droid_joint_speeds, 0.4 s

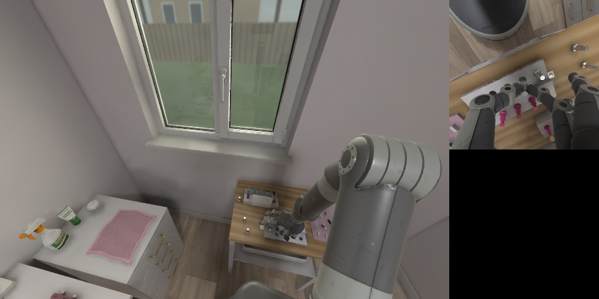R joints 1 32 -1 132 33 20 -117, 462 38 66, 5 18 -98, 27 94 19, 7, tips 0 -16 175, 30 95 177, 0 14 177, -30 96 176. Torso joints 769. Base. Camera 23 187 891, 74 28 -62, 35 -94 0

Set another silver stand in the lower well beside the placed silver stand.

[0.02, 0.04, 0.02, -0.01, 0.02, -0.03, 0.00, 1.00, 0.000, 0.000, 0.000, 0.000, 0.000, 0.000, 0.000, 0.000, 0.000, 0.000, 0.000, 0.000, 0.000, 0.000, 0.000, 0.000]
